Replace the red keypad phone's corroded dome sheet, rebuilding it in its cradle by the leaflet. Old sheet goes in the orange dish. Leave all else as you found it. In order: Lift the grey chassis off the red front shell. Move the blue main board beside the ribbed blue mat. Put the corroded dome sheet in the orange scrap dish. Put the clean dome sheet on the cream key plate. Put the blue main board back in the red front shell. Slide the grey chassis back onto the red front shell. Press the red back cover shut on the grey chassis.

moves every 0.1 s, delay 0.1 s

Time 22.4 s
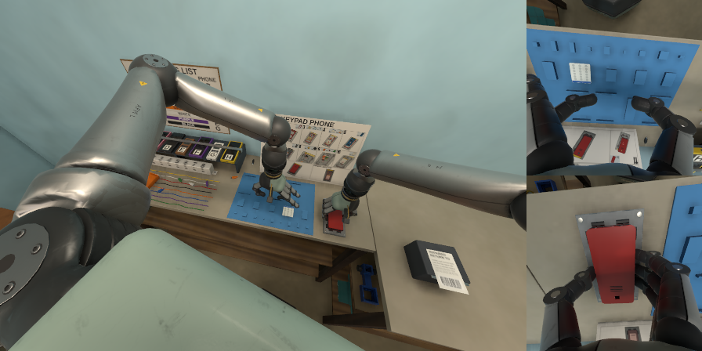C551 R573665332500600500402500520050t500466644i523534646m500534646r477534646e607556275 L509648341500600500402500521045t500532629i523398630m500469631r477398630e444541344 E527550

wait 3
R500497498
R500495498
R500495499
R500494499
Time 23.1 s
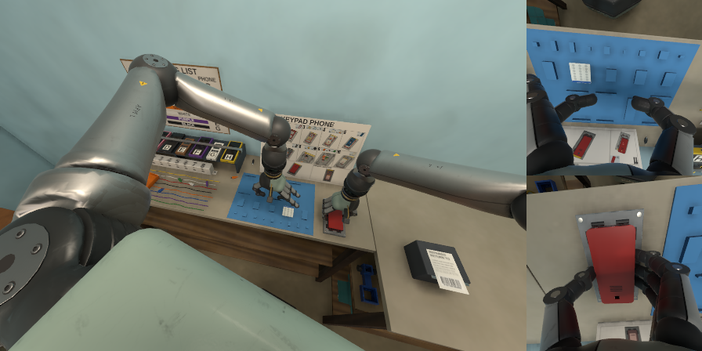C551 R573665332500600500402500520050t500466644i523533646m500533646r477534646e607556275 L509648341499600500402500521045t500532629i523398630m500469631r477398630e444541344 E527550

R501497498
R501498498
hold
R500498498
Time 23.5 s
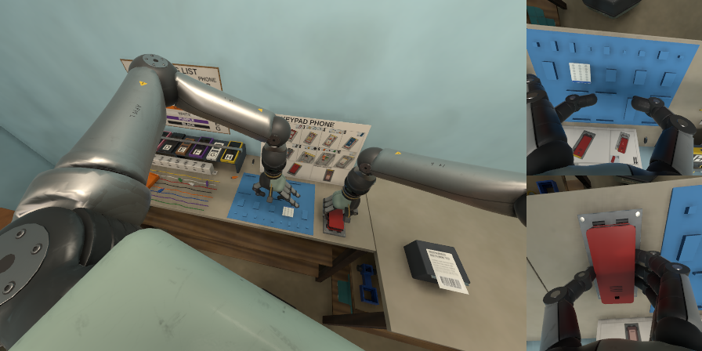C551 R573663333500600500402500520050t500466644i523533646m500533646r477534646e608555275 L509648341500600500402500521045t500532629i523398630m500469631r477398630e444541344 E527550

R500497498
R501495498
R505492498
R510490497
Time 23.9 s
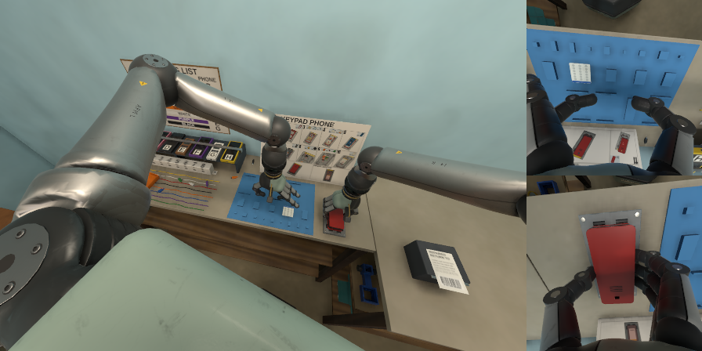C551 R573662332500600500402500520050t500466644i523533646m500533646r477534646e608554275 L509648341500600500402500521045t500532629i523398630m500469631r477398630e444541344 E527550

R514490495
R515492494
R510496496
R504499498
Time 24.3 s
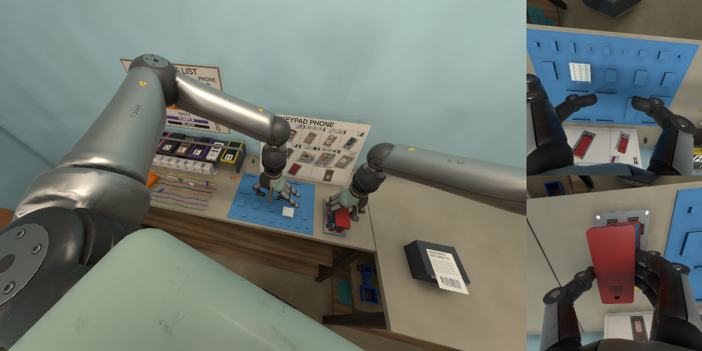C551 R579658331500600500402500520050t500466644i523533646m500533646r477534646e612551272 L509648341500600500402500521045t500532629i523398630m500469631r477398630e444541344 E527550

hold
hold
hold
R510499497e498500502 L511505497
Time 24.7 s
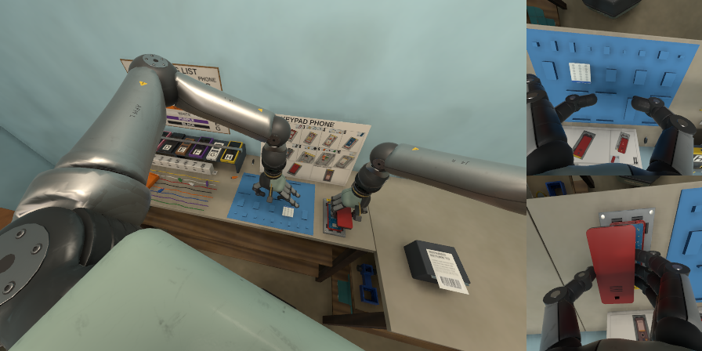C551 R579658331500600500402500520050t500466644i523533646m500533646r477534646e612551272 L509648341500600500402500521045t500532629i523398630m500469631r477398630e444541344 E527550

R521499497e502498499 L523510495
R534499497e507499495 L536515494
R543500496e507501493 L546517492
R547499496e508498493 L551512491
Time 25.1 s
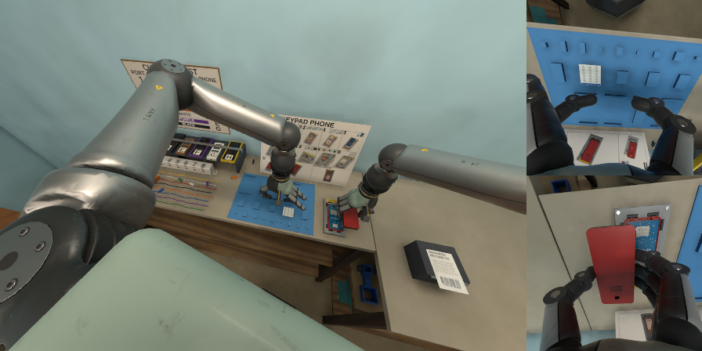C551 R590658331500600500402500520050t500466644i523533646m500533646r477534646e616550268 L520654340499600499402499521045t500532629i523398630m500469631r477398630e460546344 E527550

R548498495 L553506491501499499500
R548497495 L553502491
R547498495 L553500491
R547499496501500499500 L554501490
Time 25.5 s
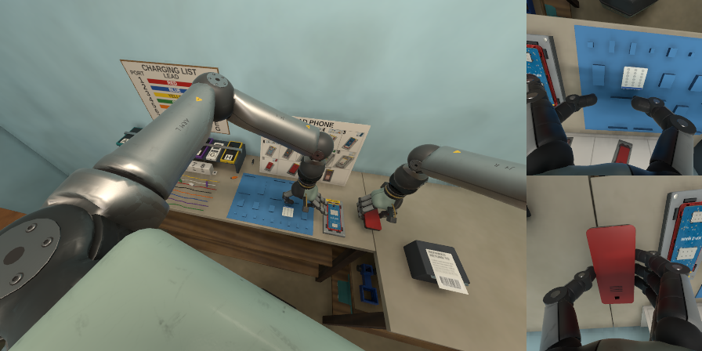C551 R610657330499600500402499520050t500466644i523533646m500533646r477534646e621549263 L543657337500600500402500520045t500532629i523398630m500469631r477398630e481550339 E527550

R544499496 L554505490e551511476
R532499496500500499500 L550511491e549515473
R523499496 L546515492e547518470
R511499497 L535516494
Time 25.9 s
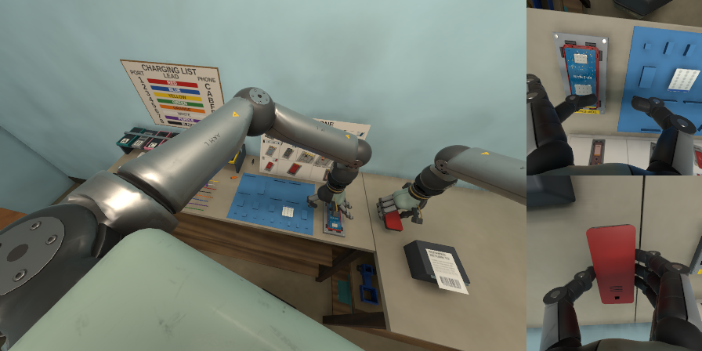C551 R626657329500600500402500520050t500466644i523533646m500533646r477534646e622550261 L565660333499600499402499520045t500532629i523398630m500469631r477398630e501555328 E527550

L524511496
L511505497
R499500498 L503502497500499499500
L500500498
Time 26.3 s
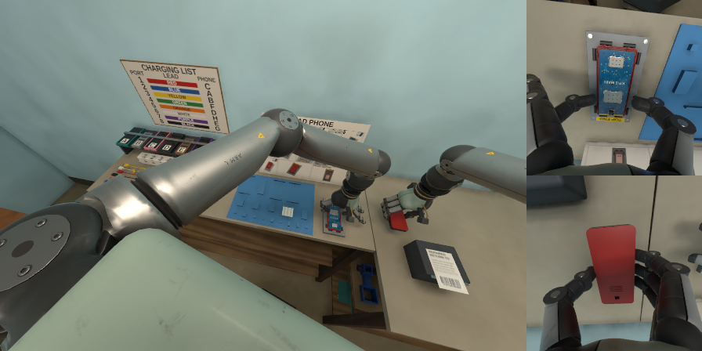C551 R628657329500600500402500520050t500466644i523533646m500533646r477534646e622549261 L574664332500600500402500520045t500532629i523398630m500469631r477398630e508558323 E527550

hold
hold
L500506497501501501500
L499512497501502501500
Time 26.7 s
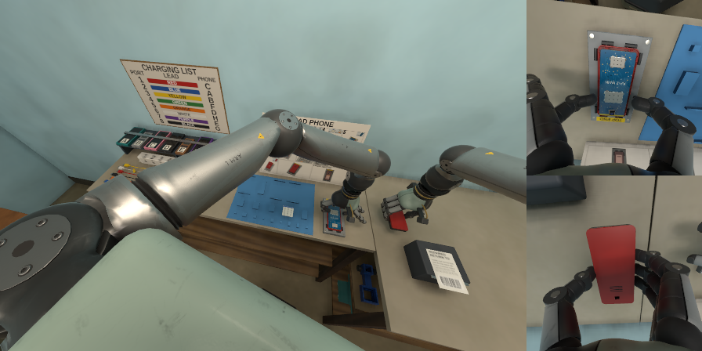C551 R628657329500600500402500520050t500466644i523533646m500533646r477534646e622549261 L575664332500600500402500520045t500532629i523398630m500469631r477398630e508559322 E527550

L499514497
L499510499
L499506498
hold
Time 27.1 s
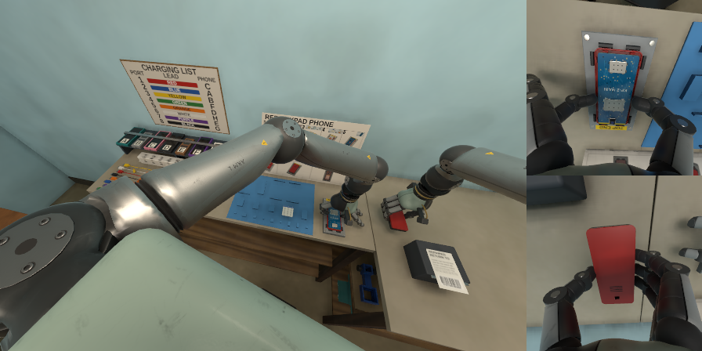C551 R628657329500600500402500520050t500466644i523533646m500533646r477534646e622550261 L574669332499600500402499521045t500532629i523398630m500469631r477398630e509562321 E527550

hold
Lt500496500i500499499m500501500r500499499
L499500498500501500500t500497500
Lt500496499i500500499m500504499r500501500
Lt500496499i500503502m500505499r500503502
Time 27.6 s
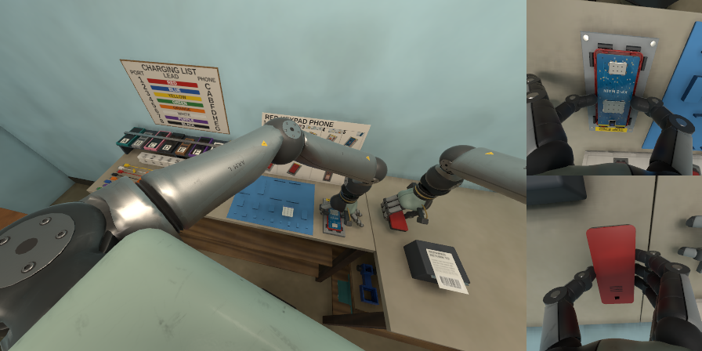C551 R628657329500600500402500520050t500466644i523533646m500533646r477534646e622550261 L574670331500600500402500522043t500530629i523399631m500470630r477399631e509562321 E527550

Li500504504r500504503
Lt500496499i500503503m500505499r500503502
Li500502501r500501501
Li500502502
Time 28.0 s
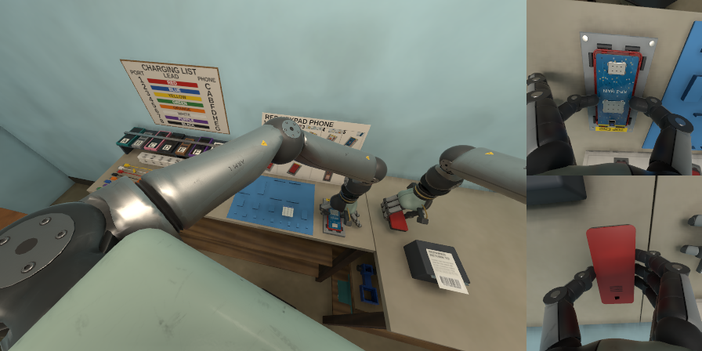C551 R628657329500600500402500520050t500466644i523533646m500533646r477534646e622550261 L574670331500600500402500522040t500529629i523404635m500472630r477407637e509562321 E527550

Lr500498499
Li500499499
hold
Li500501501
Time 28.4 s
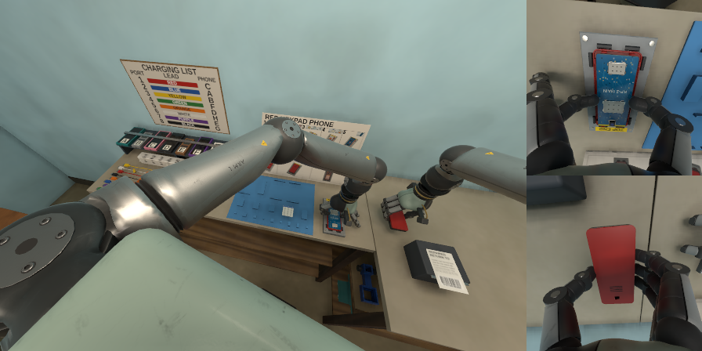C551 R628657329500600500402500520050t500466644i523533646m500533646r477534646e622550261 L574670331500600500402500522039t500529629i523407637m500472630r477407637e509562321 E527550

Li500503502r500501500
hold
L500499498i500501500r500502501
L500497498i500501500r500505503
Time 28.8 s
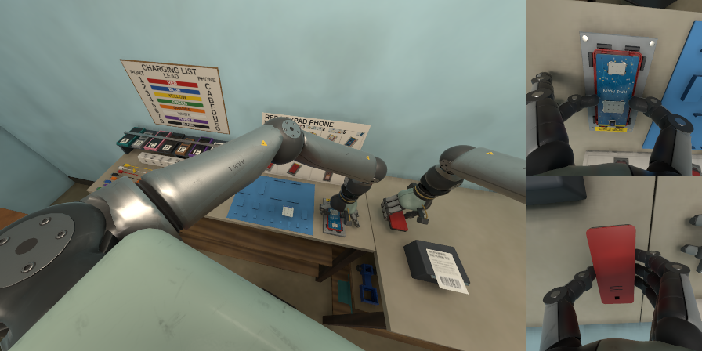C551 R628657329500600500402500520050t500466644i523533646m500533646r477534646e622550261 L574670331500600500402500522039t500529629i523410639m500472630r477409638e509562321 E527550

L500495499t500496499i500502501m500504499r500506504
L500494499i500504502
L499492498
L499490498
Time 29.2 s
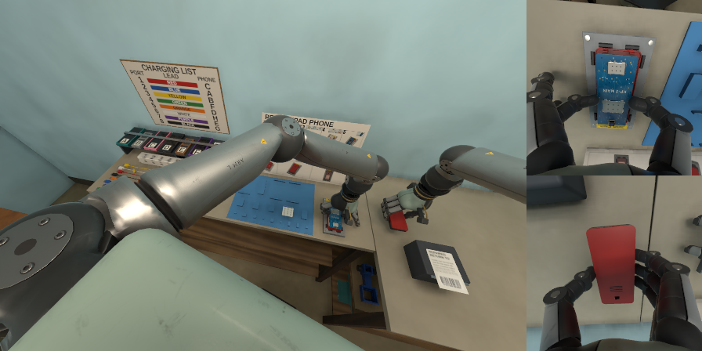C551 R628657329500600500402500520050t500466644i523533646m500533646r477534646e622550261 L574668331500600500402500522039t500528629i523413640m500472630r477414641e509561321 E527550

L499493499
hold
hold
hold
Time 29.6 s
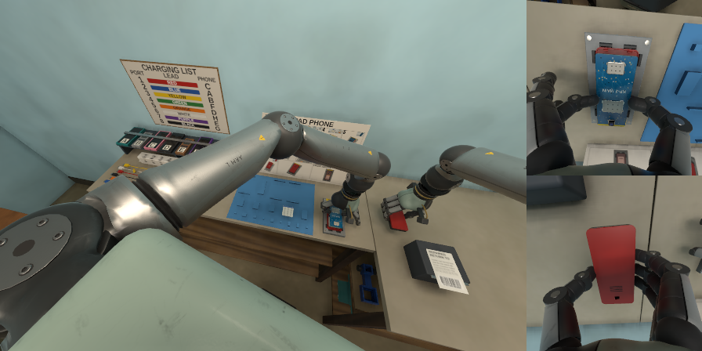C551 R628657329500600500402500520050t500466644i523533646m500533646r477534646e622549261 L574665331500600500402500522038t500528629i523414641m500472630r477415642e508559322 E527550

hold
hold
L498500498
hold
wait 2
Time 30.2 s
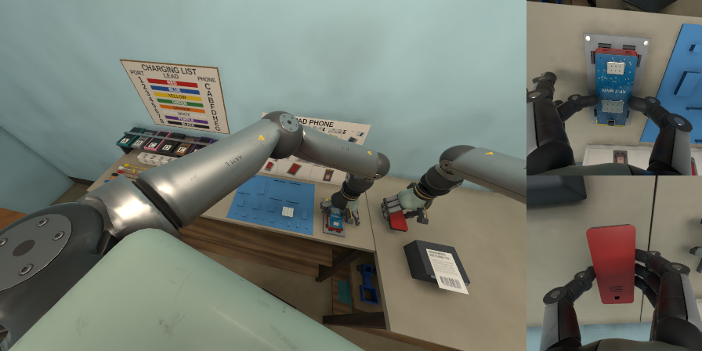C551 R628657329500600500402500520050t500466644i523533646m500533646r477534646e622549261 L574666331500600500402500522038t500528629i523414641m500472630r477415642e508559322 E527550

L495497502t500497499i500499500m500505499r500499499
L489494507i500498499r500498498
L481493514i500498499r500497498
L475495519i500498499r500497498
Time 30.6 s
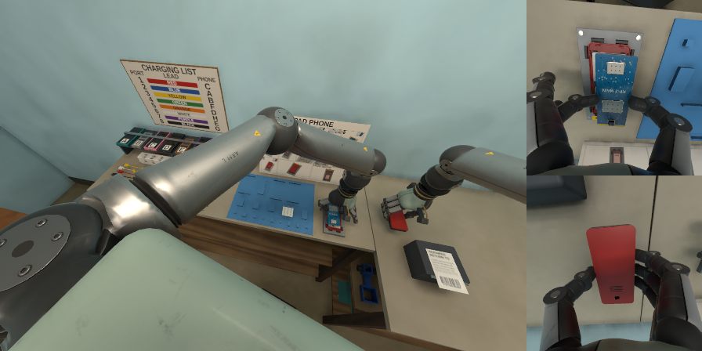C551 R628657329500600500402500520050t500466644i523533646m500533646r477534646e622550261 L571664334500600500402500522037t500528629i523413640m500473630r477414641e506558325 E527550

L469497524e476495517
L464499528i500501500r500499500e473495518
L461500531i500502501r500502501e471496518
L459500532i500503501r500504502
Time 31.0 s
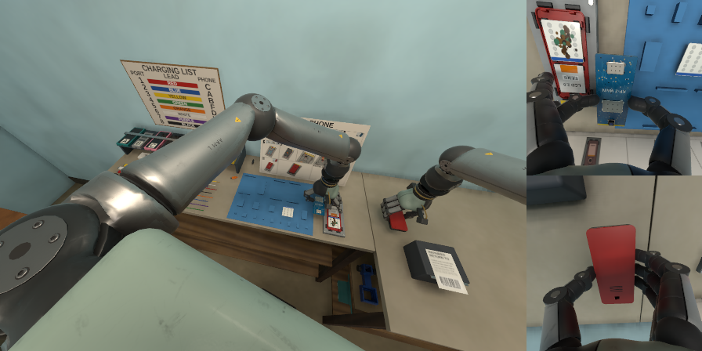C551 R628657329500600500402500520050t500466644i523533646m500533646r477534646e622550261 L557664346500600500402500522037t500528629i523412640m500473630r477411639e494555333 E527550

L457499529i500503502
L455499525m500504499r500502501
L453499520
L451499516t500498499i500499500e462495511
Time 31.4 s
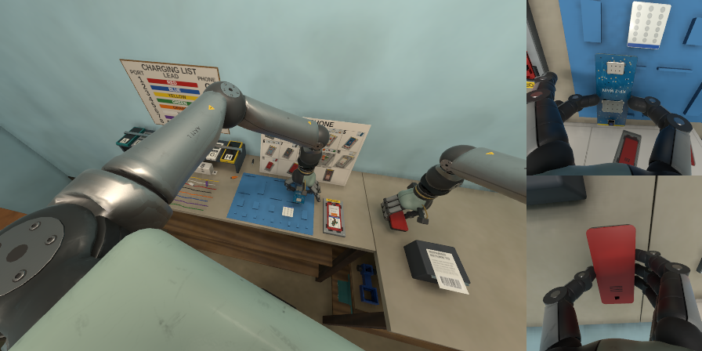C551 R628657329500600500402500520050t500466644i523533646m500533646r477534646e622549261 L538663358500600500402500522037t500527629i523415642m500473631r477415641e478552340 E527550

L449500513i500499499r500499500e462494508
L449500513i500498499m500503499r500498499
L452502513i500498499r500498499
L456506512499500501500i500497498r500498499
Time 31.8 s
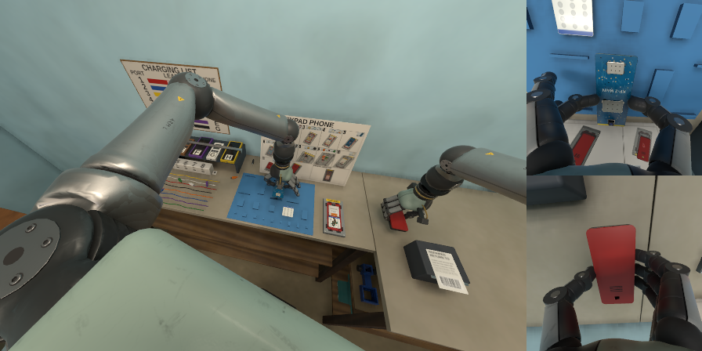C551 R628657329500600500402500520050t500466644i523533646m500533646r477534646e622550261 L517663365500600500402500522037t500527629i523414641m500473631r477414641e459549344 E527550

L463509509r500497498
L472511507i500498499
L480510504i500498499m500502499
L486507502
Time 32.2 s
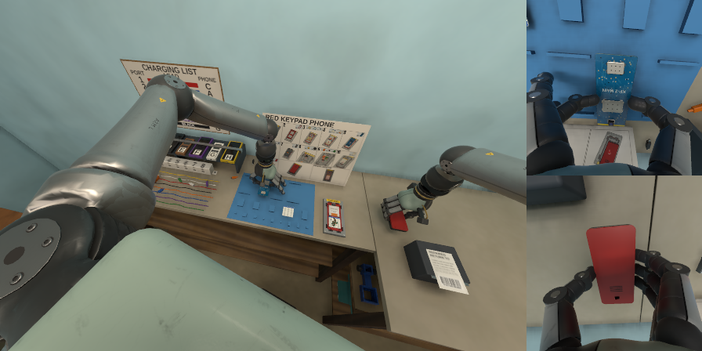C551 R629657329500600500402500520050t500466644i523533646m500533646r477534646e623550261 L502668370499600499402500522037t500527629i523411639m500473631r477411639e447551345 E527550

L493503501
hold
L500499498i500501500m500503499
Lr500501501
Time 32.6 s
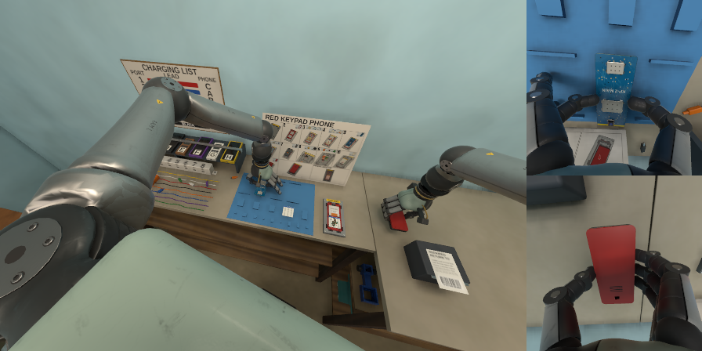C551 R629657329500600500402500520050t500466644i523533646m500533646r477534646e623550261 L499669370499600499402499522037t500527629i523411639m500472631r477411639e445552345 E527550

L500499498501501500500i500502501r500502501
L501502499
L502505499i500502501r500502501
L501506499
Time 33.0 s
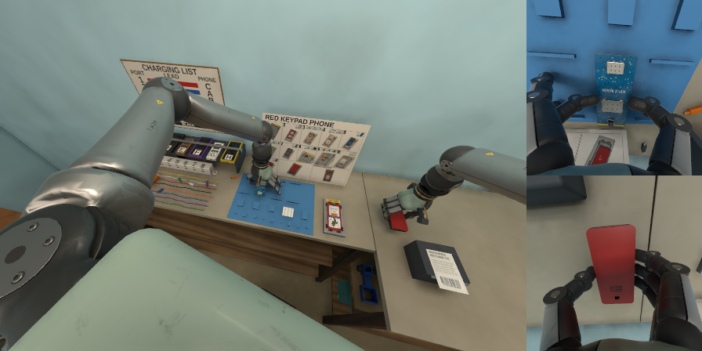C551 R629657329500600500402500520050t500466644i523533646m500533646r477534646e623550261 L500670371499600500403499523037t500527629i523412640m500472631r477413640e445552345 E527550

L501504499
L500502498500500500500
hold
hold
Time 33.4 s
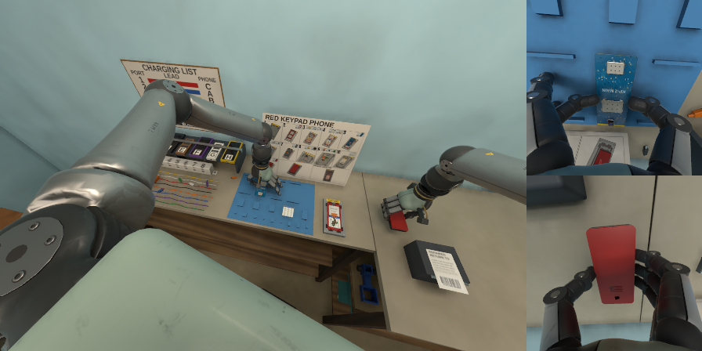C551 R629657329500600500402500520050t500466644i523533646m500533646r477534646e623550261 L500671371500600500403500523037t500527629i523413640m500472631r477413640e445553345 E527550

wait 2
L500502499
Lt500500499i500497498m500502499r500498499
Lt500503500i500492495m500499500r500492495
Lt500505501i500489493m500497500r500491494
